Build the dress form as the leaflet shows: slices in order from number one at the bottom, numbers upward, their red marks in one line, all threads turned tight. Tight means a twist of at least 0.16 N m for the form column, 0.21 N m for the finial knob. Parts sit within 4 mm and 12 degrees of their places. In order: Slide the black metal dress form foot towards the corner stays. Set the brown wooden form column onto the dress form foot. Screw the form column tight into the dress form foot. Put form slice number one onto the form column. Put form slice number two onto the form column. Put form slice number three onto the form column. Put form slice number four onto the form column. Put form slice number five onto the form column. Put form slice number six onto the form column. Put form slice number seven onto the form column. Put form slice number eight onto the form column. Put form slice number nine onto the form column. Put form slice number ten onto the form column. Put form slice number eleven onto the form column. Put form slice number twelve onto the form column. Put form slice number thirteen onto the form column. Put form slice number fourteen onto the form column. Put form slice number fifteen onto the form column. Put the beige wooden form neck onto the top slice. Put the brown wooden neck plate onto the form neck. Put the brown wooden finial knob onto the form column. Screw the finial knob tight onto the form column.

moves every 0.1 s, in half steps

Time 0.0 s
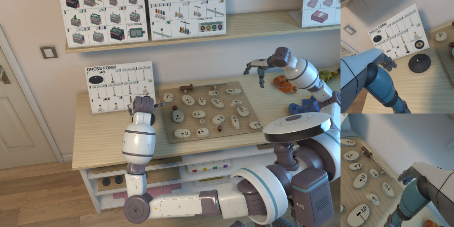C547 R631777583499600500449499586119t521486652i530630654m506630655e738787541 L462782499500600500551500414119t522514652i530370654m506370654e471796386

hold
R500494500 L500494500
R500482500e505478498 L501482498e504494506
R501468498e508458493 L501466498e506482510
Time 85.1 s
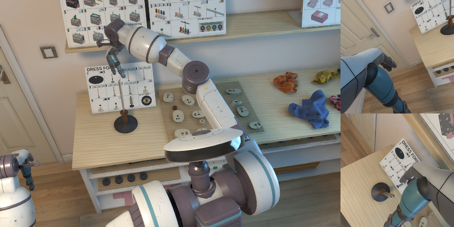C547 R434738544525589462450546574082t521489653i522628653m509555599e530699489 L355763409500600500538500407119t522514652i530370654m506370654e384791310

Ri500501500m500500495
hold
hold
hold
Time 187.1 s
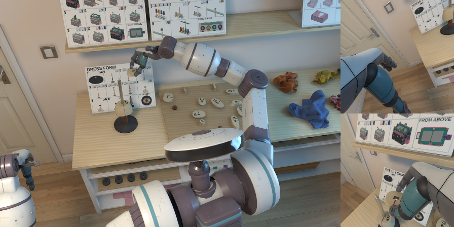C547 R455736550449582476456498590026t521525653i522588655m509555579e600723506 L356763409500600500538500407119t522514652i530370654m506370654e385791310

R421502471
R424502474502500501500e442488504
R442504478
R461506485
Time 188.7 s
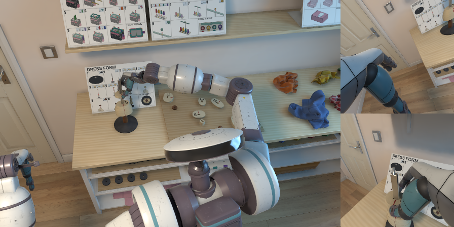C547 R435773543448582477455498589026t521525653i522588655m509555579e588739508 L355763409500600500538500407119t522514652i530370654m506370654e385791310

R501592498e503546499
R501554498
R501522498
hold
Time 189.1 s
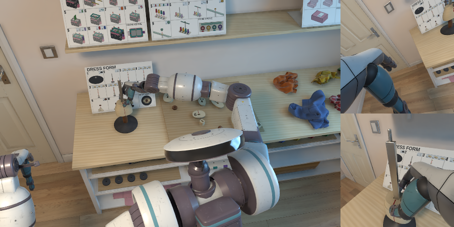C547 R435786543448582477455497590026t522525653i522588655m509555579e589746507 L355763409500600500538500407119t522514652i530370654m506370654e384791310

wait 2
R500504500t501511498i502488498
Rt500504499i500496499
Rt499500500i500501500
R504498501t500499500
R520478511
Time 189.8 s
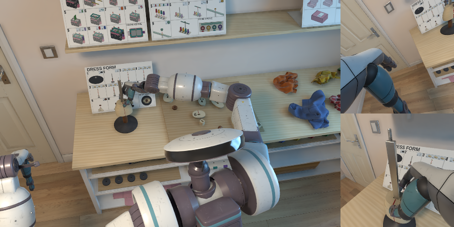C547 R435786543448582477455497590029t522524653i522591655m509555579e589746507 L355763409500600500538500407119t522514652i530370654m506370654e384791310

R543456523500502500500t500499500i499500500
R572454537501504498500t500497500i500503500m500500501e554472497
R595470545501506496500t499494500i499507500m500499506e572476493
R609490547502508494500t500491500i500509500m500498509e580486489
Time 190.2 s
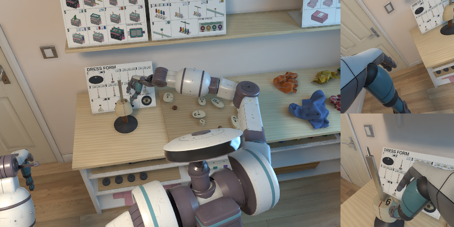C547 R449779550449583479458497591033t522521653i522594655m509555581e600741507 L355763409500600500538500407119t522514652i530370654m506370654e384791310

R614510545502508494500t500490500i500510500m500499509e585496484
R614526543503508492500t500489500i500510500m499500507e582502481
R616536539501510492500t500489500i500511500e584506477
R616538537501512492500t500489500i500511500m500501503e578508476
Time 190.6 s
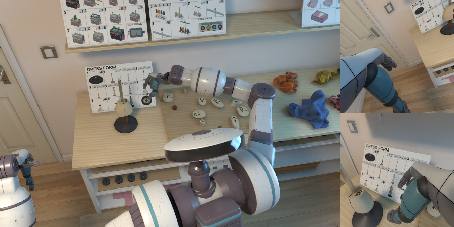C547 R473783559451586484464497593051t522509653i521607655m508554591e618741503 L355763409500600500538500407119t522514652i530370654m506370654e385791310

R616540537501512490500e577506473
R616538537503512491500e573502472
R617542535503514491500e569504470
R616538537501514490500e565504469
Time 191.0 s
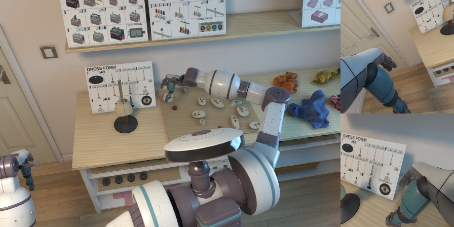C547 R495791566455589489472498596063t521501653i521614655m509555593e634743496 L355763409500600500538500407119t522514652i530370654m506370654e385791310

R616538539501514490500e561502468
R614540536501512490500e557504469
R614538536501512490500e553502469
R616540537501512490500e551504469
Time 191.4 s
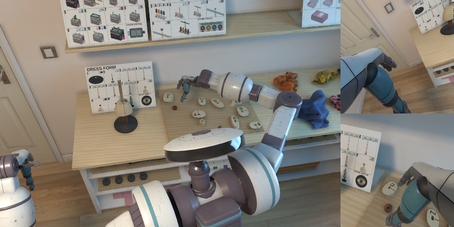C547 R519799574460591494481498598063t521501653i521614655m509555593e646744490 L355763409500600500538500407119t522514652i530370654m506370654e385791310

R616540539501512490500e546504469
R616542537499512489500e541502472
R616540537501512492500e539504471
R616540539500510494500e537504472
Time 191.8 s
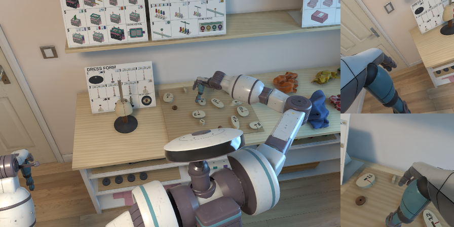C547 R547809583466594498491499600063t521501653i521614655m509555593e655744483 L355763409500600500538500407119t522514652i530370654m506370654e385791310

R608546536500508494500
R576556524
R542562512
R515544505501502498500
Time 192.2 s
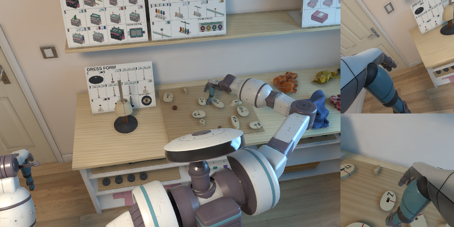C547 R564820589469595499494499600063t521501653i521614655m509555593e660747479 L355763409500600500538500407119t522514652i530370654m506370654e384791310

hold
hold
hold
hold
